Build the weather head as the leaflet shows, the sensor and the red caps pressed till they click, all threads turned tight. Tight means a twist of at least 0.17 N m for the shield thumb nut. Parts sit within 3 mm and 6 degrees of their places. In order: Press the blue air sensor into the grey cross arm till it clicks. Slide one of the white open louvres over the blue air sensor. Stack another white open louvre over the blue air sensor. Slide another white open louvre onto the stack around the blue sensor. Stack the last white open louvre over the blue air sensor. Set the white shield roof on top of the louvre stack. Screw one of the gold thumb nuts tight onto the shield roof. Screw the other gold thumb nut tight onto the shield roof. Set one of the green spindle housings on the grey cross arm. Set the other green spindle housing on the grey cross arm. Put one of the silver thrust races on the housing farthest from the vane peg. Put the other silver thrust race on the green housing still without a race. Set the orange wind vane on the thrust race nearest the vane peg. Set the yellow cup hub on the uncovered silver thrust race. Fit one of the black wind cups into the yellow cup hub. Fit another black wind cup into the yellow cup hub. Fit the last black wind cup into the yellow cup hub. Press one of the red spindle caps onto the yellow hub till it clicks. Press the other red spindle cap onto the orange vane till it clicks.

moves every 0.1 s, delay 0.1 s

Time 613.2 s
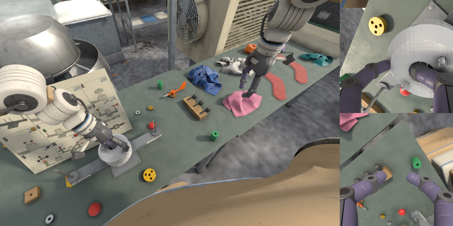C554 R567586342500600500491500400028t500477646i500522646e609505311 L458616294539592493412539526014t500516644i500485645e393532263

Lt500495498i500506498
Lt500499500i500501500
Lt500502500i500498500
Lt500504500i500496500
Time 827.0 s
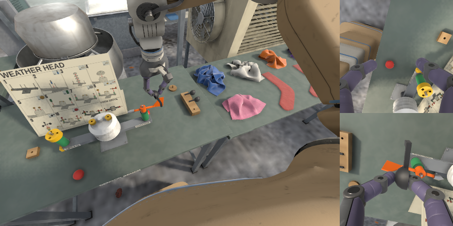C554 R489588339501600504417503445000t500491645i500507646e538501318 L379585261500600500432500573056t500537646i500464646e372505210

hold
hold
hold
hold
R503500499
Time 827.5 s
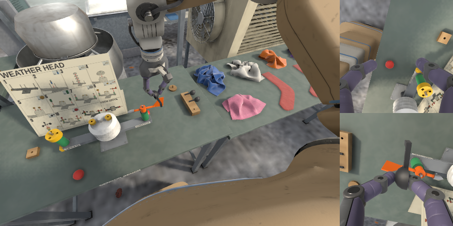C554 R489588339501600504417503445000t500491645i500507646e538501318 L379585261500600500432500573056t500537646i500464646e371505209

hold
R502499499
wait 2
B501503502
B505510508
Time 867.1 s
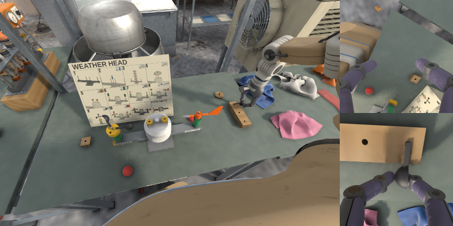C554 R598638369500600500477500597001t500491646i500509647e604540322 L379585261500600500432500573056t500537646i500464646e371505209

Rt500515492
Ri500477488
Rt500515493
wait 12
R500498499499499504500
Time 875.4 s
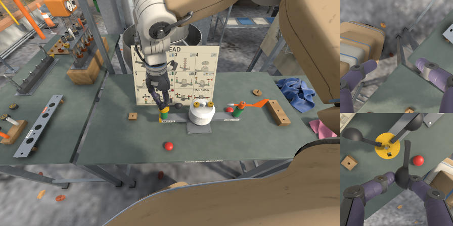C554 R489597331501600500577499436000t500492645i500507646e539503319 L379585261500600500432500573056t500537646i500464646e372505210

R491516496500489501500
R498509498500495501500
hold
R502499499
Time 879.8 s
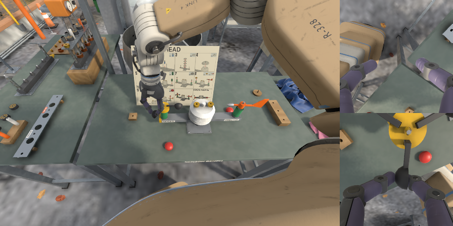C554 R483606329495599490587500451000t500492645i500507646e536510321 L379585261500600500432500573056t500537646i500464646e371505209

hold
R501499499
R502501498
R502505498500499500500
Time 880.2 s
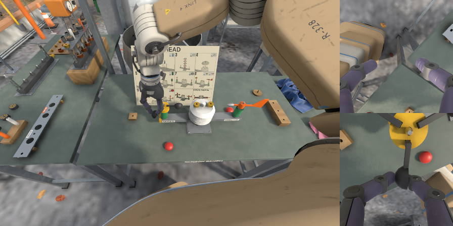C554 R483606329495599490587500451000t500492645i500507646e536511321 L379585261500600500432500573056t500537646i500464646e371505209

R503509498500498500500
R503506498500497500500
R503502498500496501500
hold
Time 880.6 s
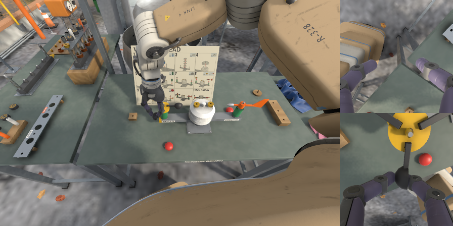C554 R484609329496599490589499454000t500492645i500507646e535512322 L379585261500600500432500573056t500537646i500464646e371505209

hold
hold
Rt500508497i500488495
Rt500499500i500499500
Rt500498500i500502500
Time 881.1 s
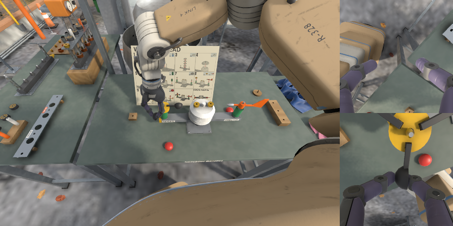C554 R484610329495599490590500456000t500491645i500508646e536512322 L379585261500600500432500573056t500537646i500464646e371505210

Rt500496500i500504500
Rt500490500i500511500
Rt500481500i500520500
Rt500485500i500517500
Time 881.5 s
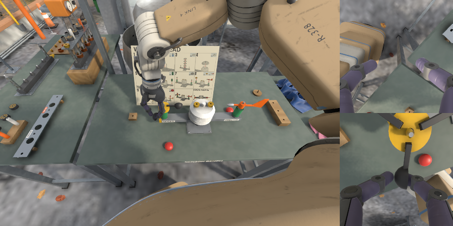C554 R484610329495599490590500456009t500486646i500512647e536512322 L379585261500600500432500573056t500537646i500464646e371505209

Ri500511500
Rt500498500i500504500
hold
hold
hold
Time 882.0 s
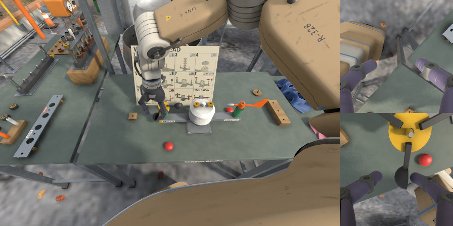C554 R484610329495599490590500456040t500471646i500528647e536512322 L379585261500600500432500573056t500537646i500464646e371505209

R502497499
R502495499
R502493500
R502490500
R502486500
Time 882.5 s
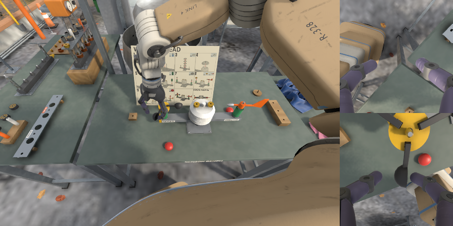C554 R484608329495599490590500456040t500471646i500528647e536511322 L379585261500600500432500573056t500537646i500464646e371505209

R502483500
R504479498
R507474494501499499500
R513478486502496499500
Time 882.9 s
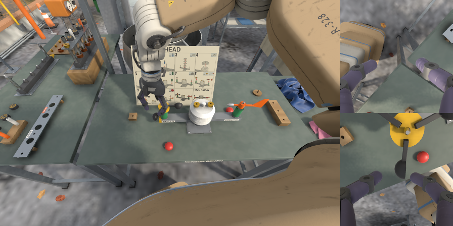C554 R484601329495599490590500456040t500471646i500528647e538507321 L379585261500600500432500573056t500537646i500464646e371505209

R521490475503494498500
R523500472504494498500
R519503477503495499500
R512502486502496499500e502495498
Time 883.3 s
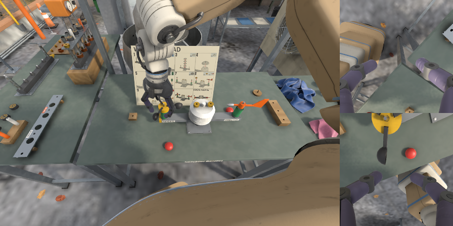C554 R492597321497600495593500462040t500471646i500528647e543501320 L379585261500600500432500573056t500537646i500464646e371505210

hold
R502499498
hold
hold
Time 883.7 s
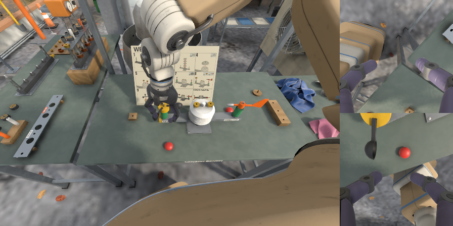C554 R494597318498600497594500466040t500471646i500528647e544499319 L379585261500600500432500573056t500537646i500464646e371505210

Rt500498501i500502501
Rt500487504i500513503
Rt500474504i500530503
Rt500463500i500540500
Rt500466497i500534497
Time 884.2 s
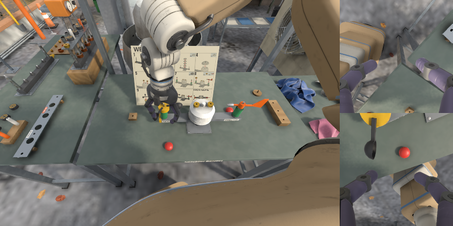C554 R494597318498600497594500466064t500459650i500540650e544499319 L379585261500600500432500573056t500537646i500464646e371505210

Rt500478496
hold
hold
Rt500500499
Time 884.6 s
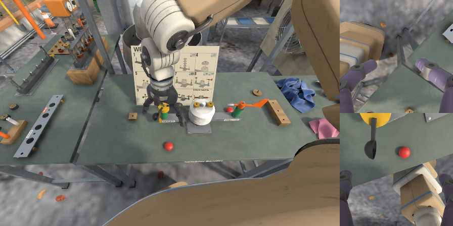C554 R494597318498600497594500466126t500426647i500573647e544499319 L379585261500600500432500573056t500537646i500464646e371505210

R505504495500499500500t500512500i500489500
R510513488501497499500
R512522486502497499500t500512499i500490499
R509529490502498500500t500508499i500491499
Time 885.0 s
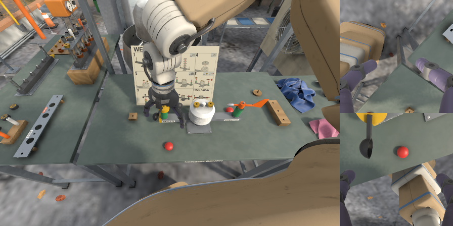C554 R496600315499600497595500468114t500434647i500565648e544500320 L379585261500600500432500573056t500537646i500464646e371505210

R505533494t500506500i500490500
R504534497501499500500t500505500i500489500
R504534497t500505500i500488500
R504534496t500506500i500489498
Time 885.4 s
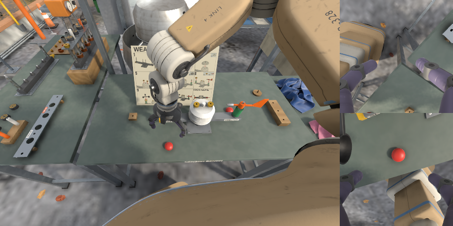C554 R498614313500600499595500470094t500443646i500554647e540509323 L379585261500600500432500573056t500537646i500464646e371505210

R503534496t500507500i500489493
R503534496501499500500t500508500i500488487
R504529497t500508498i500489486e496528504
R503523498t500508495i500496493e501527505
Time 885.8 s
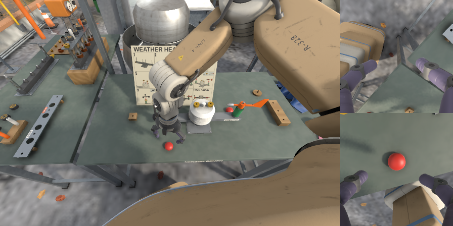C554 R499630311500600499596499470071t500451646i500538641e536521325 L379585261500600500432500573056t500537646i500464646e371505210

R503515498t500508492i500497495e501519503
R502506498t500509489e500508501
Rt500504494e501504501
Rt500503495
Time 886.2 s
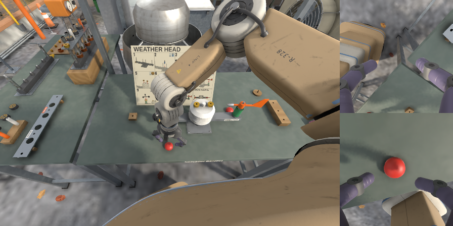C554 R500637311500600500596500471053t500462638i500532631e536529326 L379585261500600500432500573056t500537646i500464646e371505209

Rt500502497
R501502500t500503495
R501512501t500503499i500498499e500515501
R501521501t500498502i500501500e502526501
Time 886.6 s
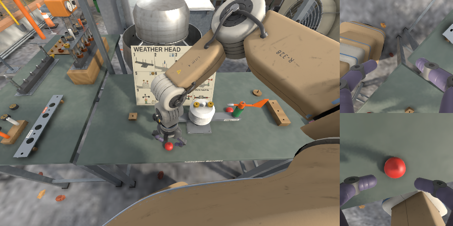C554 R500637311500600500596500471049t500466632i500531631e537530326 L379585261500600500432500573056t500537646i500464646e371505210

R501521500t500501499i500499500e503528501
R501518499i500501501e503525500
R501513499
R501507499
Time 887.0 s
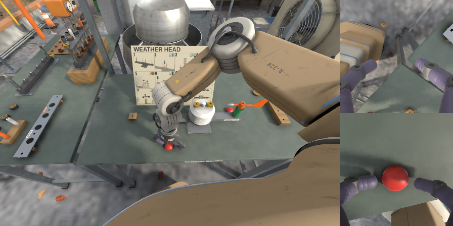C554 R500646311500600499596499471047t500467631i500531630e538541327 L379585261500600500432500573056t500537646i500464646e371505209

R501504499
hold
hold
Rt500501501i500498501
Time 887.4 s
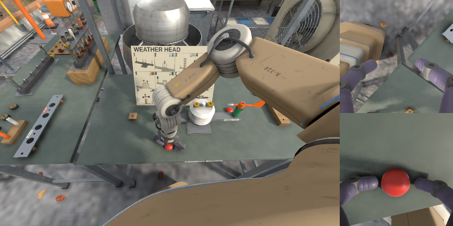C554 R500648311500600500596499471047t500468630i500532630e538543327 L379585261500600500432500573056t500537646i500464646e371505210

Rt500504501i500495501
hold
Rt500507500i500495500
Ri500495500
Ri500495500
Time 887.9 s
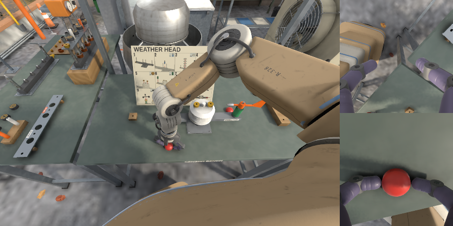C554 R500648311500600500596500471037t500473630i500527630e538543327 L379585262500600500432500573056t500537646i500464646e371505210

R502500499t500500501i500499501
Rt500504498i500490496
Rt500514493i500477488
Rt500522487i500467477
Rt500522488i500468479
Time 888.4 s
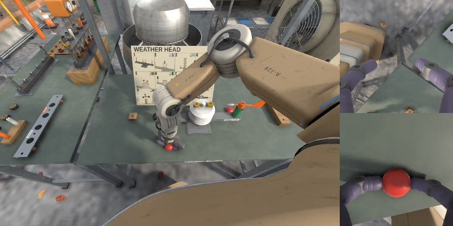C554 R500649311500600500596500471031t500475629i500523629e538543326 L379585261500600500432500573056t500537646i500464646e371505210

R502491499t500524487i500468480
R501480500i500469482
R501464501
R501449501i500468481
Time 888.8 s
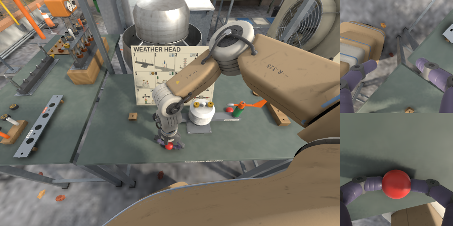C554 R500645311500600500596500471029t500477629i500522627e538540327 L379585261500600500432500573056t500537646i500464646e371505210

R500439502
R500436503
R500435506499501500500
R500436510499502500500e513455492
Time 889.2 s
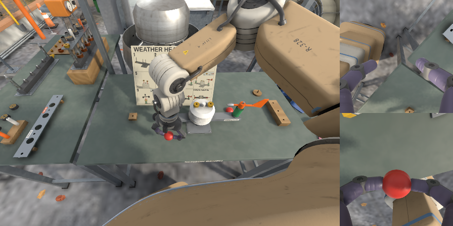C554 R499621313500600500596501471029t500477629i500523628e543523328 L379585261500600500432500573056t500537646i500464646e371505210

R497453526500505499500
R492475547500508499500
R491496553499509500500
R493506547500508500500
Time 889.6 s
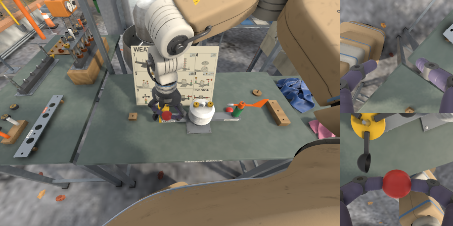C554 R497602325500600500593500464029t500477629i500523628e547510326 L379585262500600500432500573056t500537646i500464646e371505210

R496510534501505500500
R497510523501504500500
R499507512
R501502505
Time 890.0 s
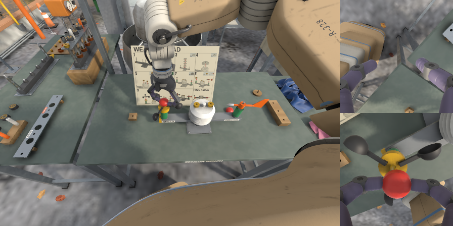C554 R494605340501600499590499456029t500477629i500523628e542514325 L379585261500600500432500573056t500537646i500464646e371505209

hold
R502499499501500501500
hold
R501499499
